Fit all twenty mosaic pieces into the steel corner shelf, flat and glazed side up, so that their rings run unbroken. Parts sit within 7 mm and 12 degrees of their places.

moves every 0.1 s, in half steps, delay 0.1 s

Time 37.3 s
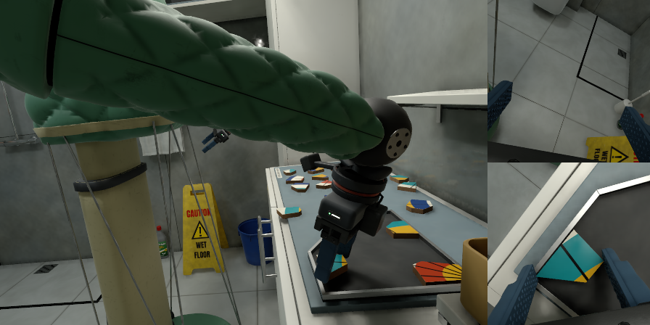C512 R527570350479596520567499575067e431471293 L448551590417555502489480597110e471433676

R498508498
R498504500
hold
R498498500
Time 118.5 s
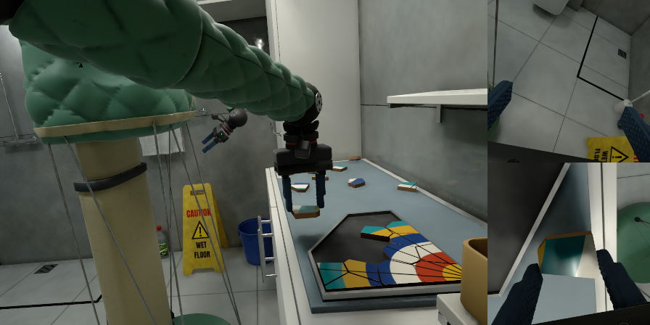C512 R527562389499600500400499496056e453472297 L448551590417555502489480597110e471432676

R516508381500516498500
R513518401500512500500
R508526439
R502530476498502500500
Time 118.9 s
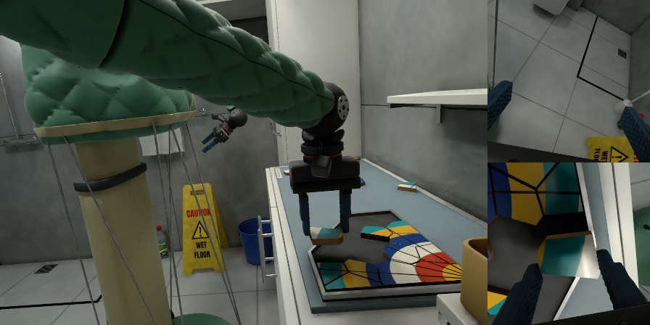C512 R531565366499600501400499506056e439466293 L448551590417555502489480597110e471432676

R500520494
R498504500
hold
hold
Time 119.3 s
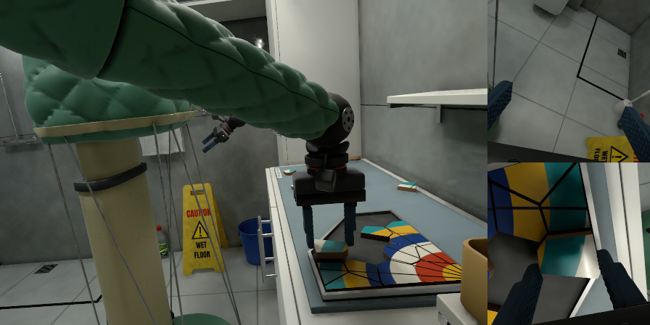C512 R531569364499600500400499507056e439467293 L449551590417555502489480597110e471433676

R496504500502502498500
R498512500
R498516500
R498514500
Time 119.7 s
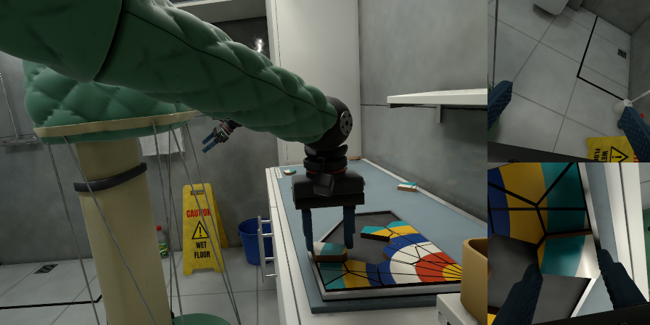C512 R531571365500600501400500507056e439467293 L448551590417555502489480597110e471432676

R498510500
R498506500
R498502498
R498500498
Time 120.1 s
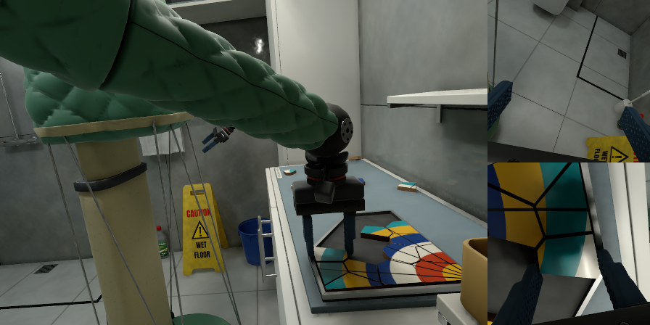C512 R531573365500600501400500507056e439468293 L448551590417555502489480597110e471433676

hold
hold
R498498500500500500510
R498498500500500500505
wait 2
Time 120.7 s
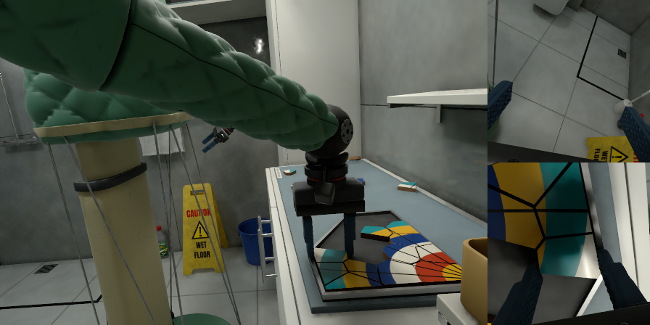C512 R531574365500600501400500507063e439468293 L448551590417555502489480597110e471432676

hold
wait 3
R498482500500500500509
R504464506498498498500e508486497
R530458528498490494500
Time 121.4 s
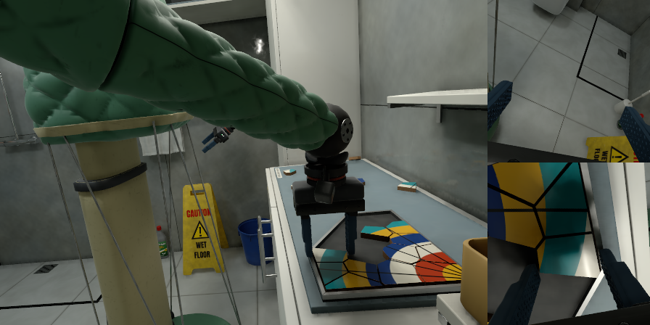C512 R531572365500600501400500507061e439468293 L448551590417555502489480597110e471433676

R562462556495478488500
R583478579491470485500
R596490590487464481500
R600496594485458479500e617540546
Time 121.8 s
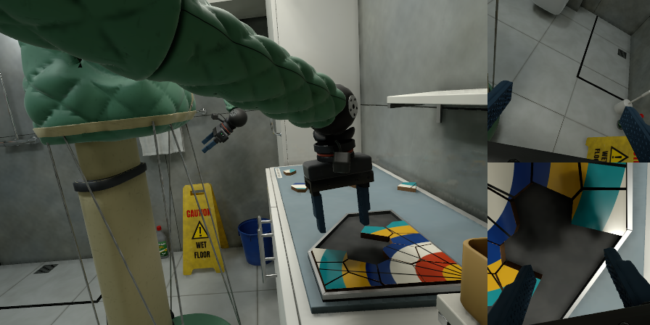C512 R543565375508600497401508493070e451470296 L448551590417555502489480597110e471433676

R600494594482454477500e620530552
R598494590478454477500
R596494590476454478500
R600494591473454480500
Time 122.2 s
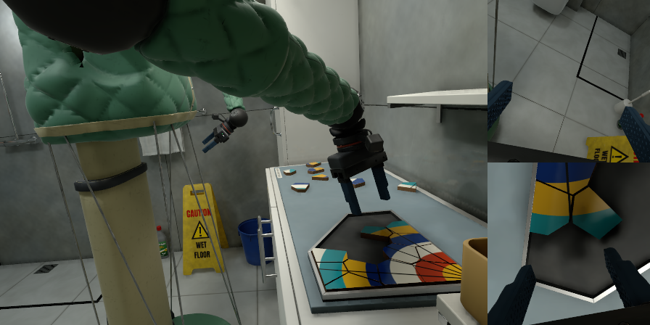C512 R565565395525596489410519460070e475477306 L449551590416555502489480597110e471432676

R598496590471454480500
R602494593469454480500
R600494589469458482500e612502591
R602492591469462484500e613496599
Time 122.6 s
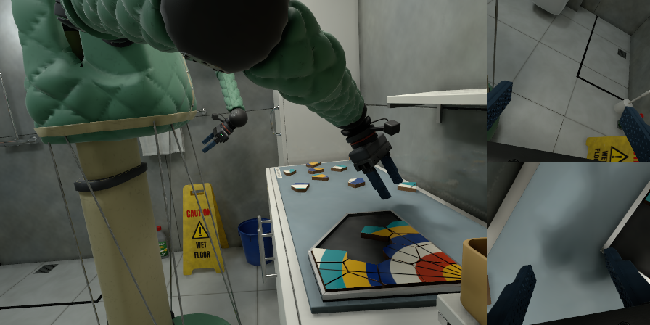C512 R587564415543588481432518429070e499481322 L448551590417555502489480597110e471432676

R596494590469466486500
R592496588471470488500
R581502577477478491500
R556510552485486493500
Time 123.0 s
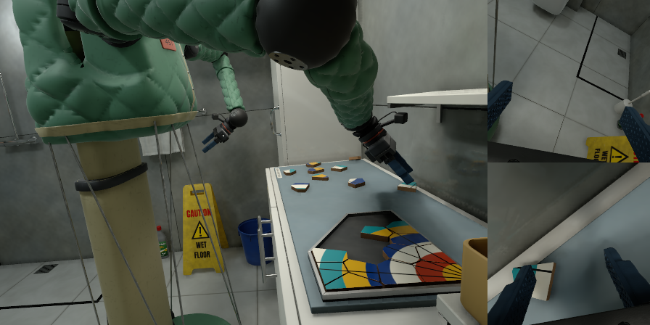C512 R608564435557578475454505411070e520480342 L449551590417555502489480597110e471432676

R528520526
R508516505
hold
hold
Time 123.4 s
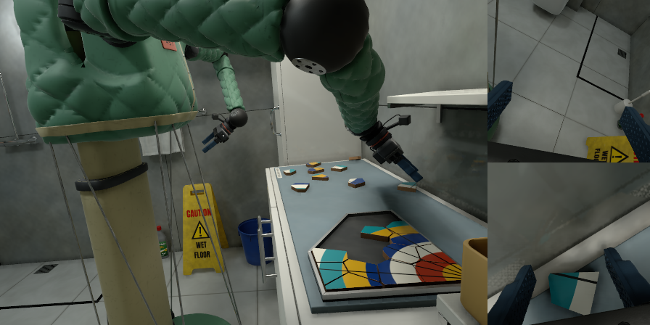C512 R617567442561575474460500408070e527482352 L448551590417555502489480597110e471432676

hold
R498510500500498500500
R498520500
R496526498
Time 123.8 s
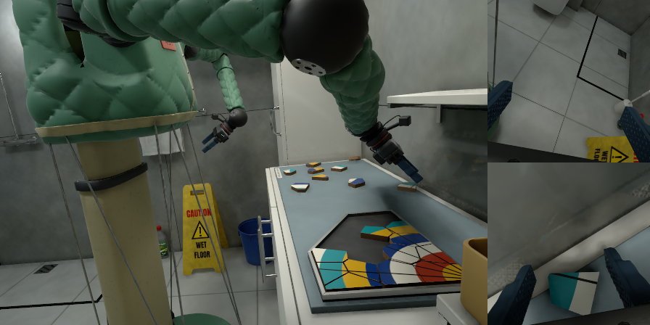C512 R617568443561575474461500408070e527482352 L448551590417555502489480597110e471432676

R498522496
R498516496
R498508498
R496504500
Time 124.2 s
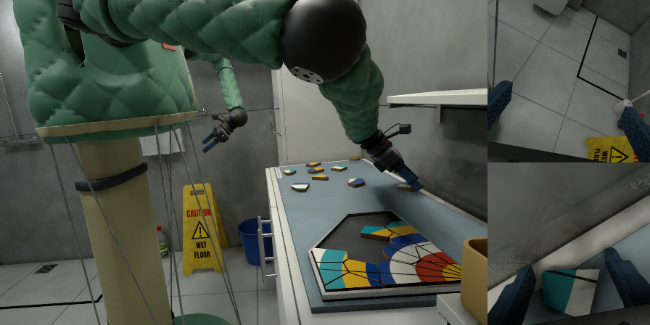C512 R617573442561575474461500408070e526485353 L448551590417555502489480597110e471432676

hold
hold
hold
R498496498500500500478
hold
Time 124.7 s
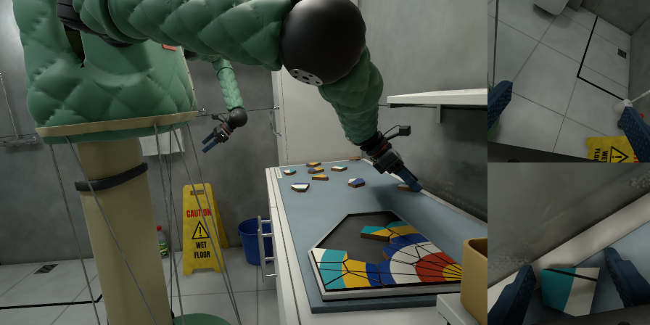C512 R617574442561575474461500408070e526485354 L448551590417555502489480597110e471432676

hold
hold
hold
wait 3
R498482498
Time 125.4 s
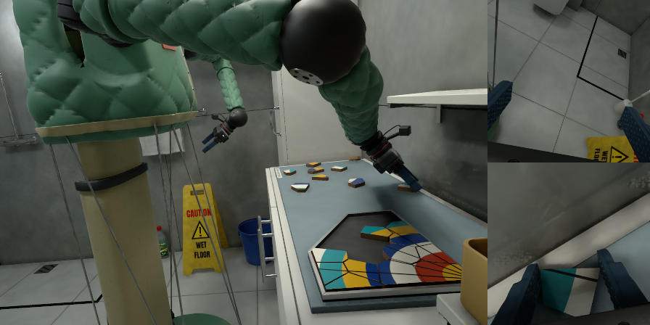C512 R617574442561575474461500408057e526485354 L448551590417555502489480597110e471432676

R494462496500504500500
R475442486502516504500
R452434471504528506500
R429450459504538506500
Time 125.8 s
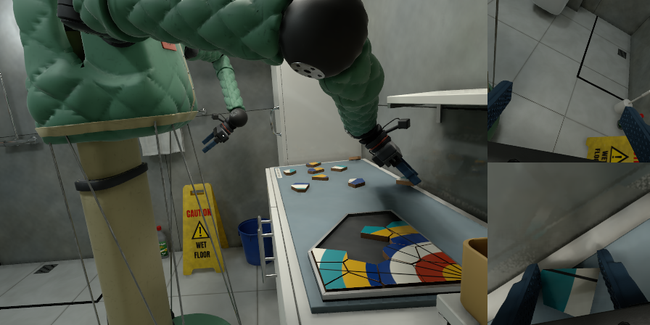C512 R615568441559576472456500410057e526482352 L448551590417555502489480597110e471432676

R412472450502544506500
R410490446500546504500
R412496446498548502500
R410500448498548500500e493492488
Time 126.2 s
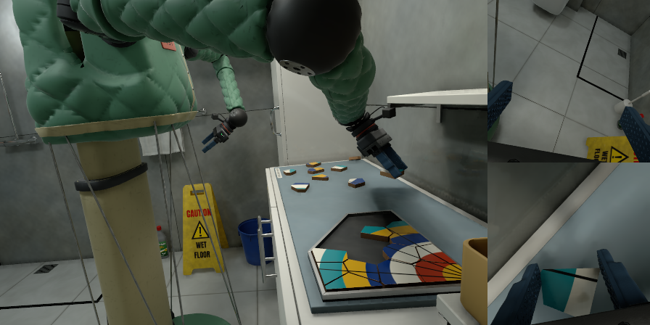C512 R598561432546579458432501427057e521483345 L448551590417555502489480597110e471432676

R408502448496546498500e511454491
R408510448494544498500e520440497
R413526452494538498500e518454503
R442534466496526498500e515480511
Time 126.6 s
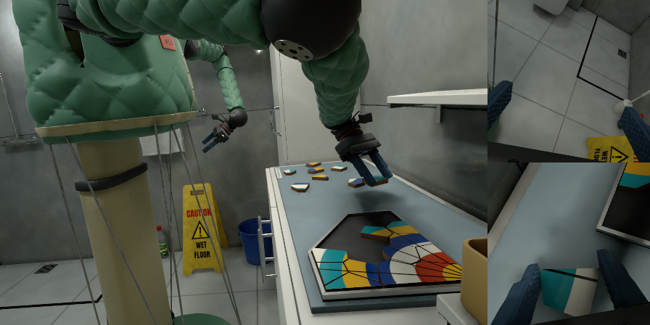C512 R579562421530577444412500453057e521476341 L448551590417555502489480597110e471432676

R477536484498512498500
R492524495498506500500
R496508498500502500500
hold
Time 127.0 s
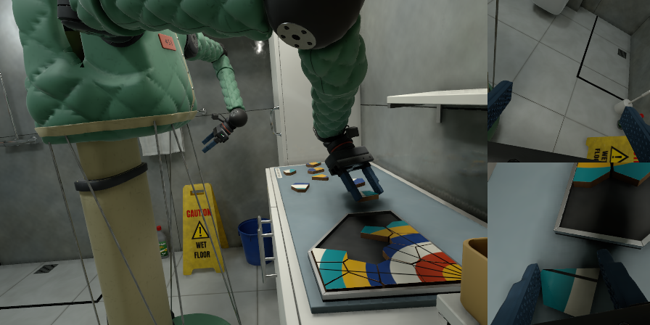C512 R572569417524575438407500464057e522475342 L448551590417555502489480597110e471433676

hold
R498506500
R498514500
R498516498
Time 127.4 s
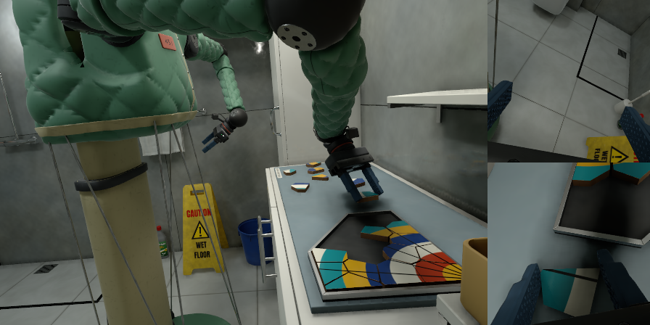C512 R572570417524575439407500464057e522475342 L448551590417555502489480597110e471432676

R500514498
R498512498
R498508498
hold
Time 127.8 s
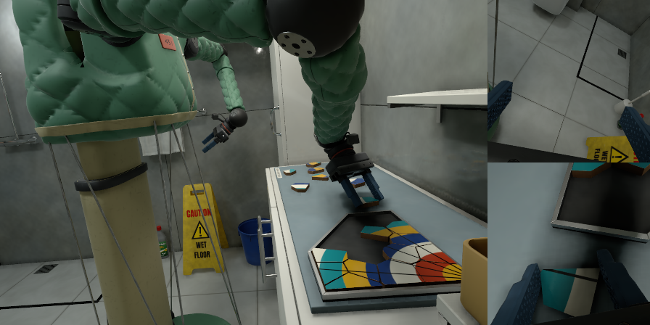C512 R572573417524575439407500464057e522477343 L448551590417555502489480597110e471432676

R498500498
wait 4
R496498498
hold
hold
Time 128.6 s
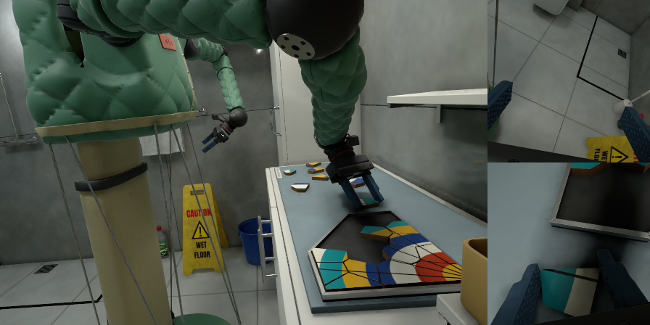C512 R572574417524575439407500464057e522477343 L448551590417555502489480597110e471432676

hold
R498500496500500500510
R498500496500500500505
R498498498
hold
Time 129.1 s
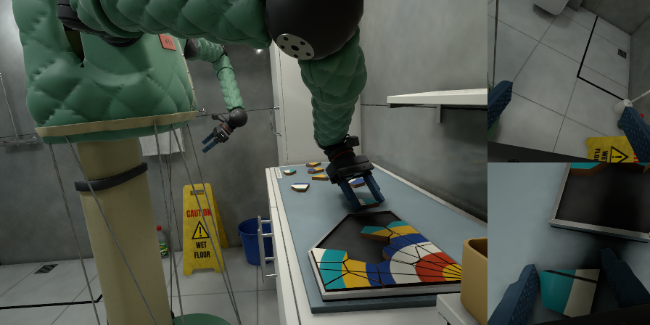C512 R572574417524575439407500464062e522477343 L448551590417555502489480597110e471432676

hold
R498498498
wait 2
R498482498500500500505
R498470498502500500500
R498472500510504499500
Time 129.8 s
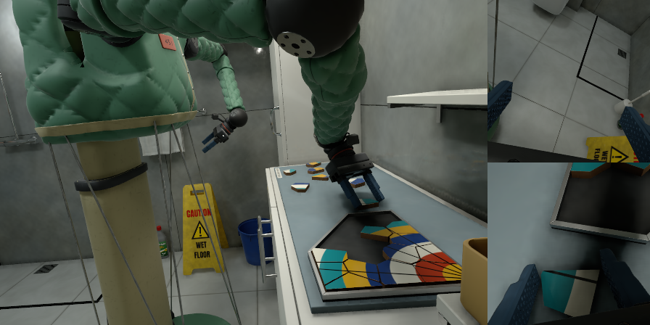C512 R572572417524575439407500464066e522477343 L448551590417555502489480597110e471432676

R496484502518508499500
R496488502522510499500
R496490502524512500500
R496490504526514500500
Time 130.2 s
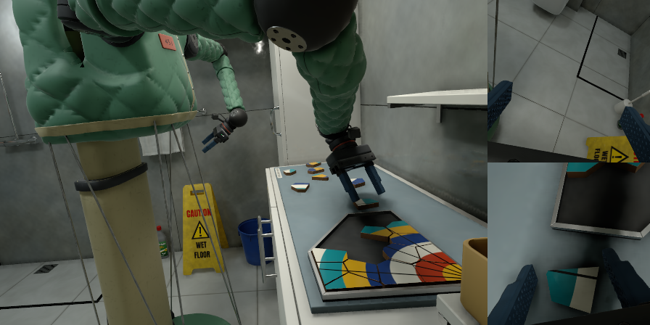C512 R572569417521583448405505470067e518475338 L448551590417555502489480597110e471432676

R496490504528514502500
R496490504528516502500
R496490504528516502500
R496490506528516504500
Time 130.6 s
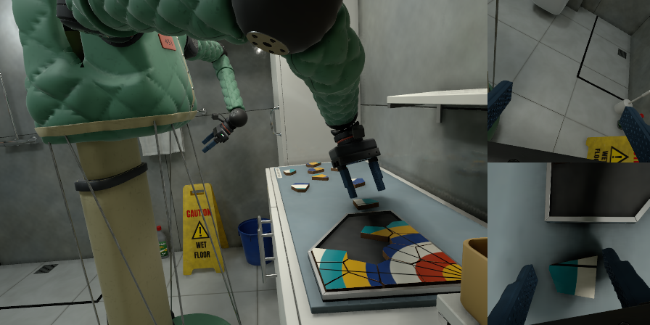C512 R571567419515592463402508482067e512476332 L448551590417555502489480597110e471432676

R496490504528516504500
R498490504526516504500
R498490504524516506500
R500494506522516507500
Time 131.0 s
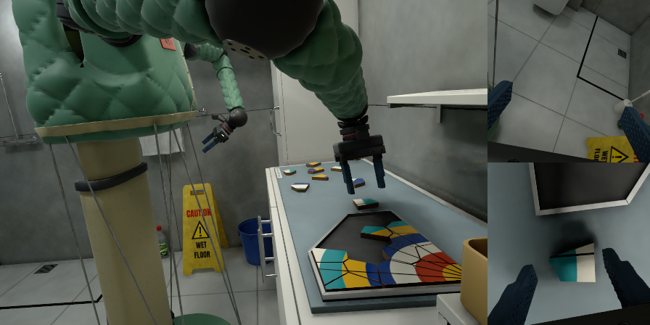C512 R571566420508598481400507496067e505478326 L448551590417555502489480597110e471432676

R502500506522514507500
R500506506520514507500
R498510504518512505500
R498518502512508503500
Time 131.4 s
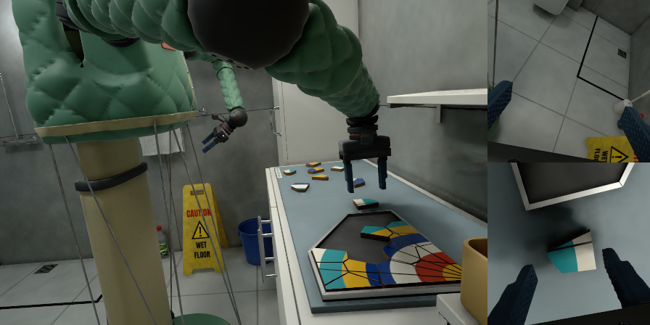C512 R572567422501600496400502507067e501480324 L448551590417555502489480597110e471432676

R498522498506504502500
R496516500
hold
hold
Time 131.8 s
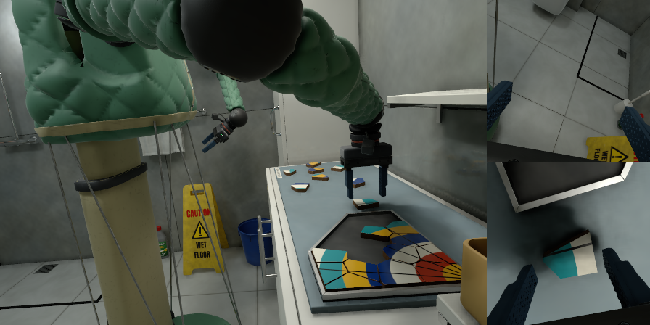C512 R572570422500600500401500510067e499483323 L448551590417555502489480597110e471432676

hold
R498504498
R498512500
R498516500
R498514498
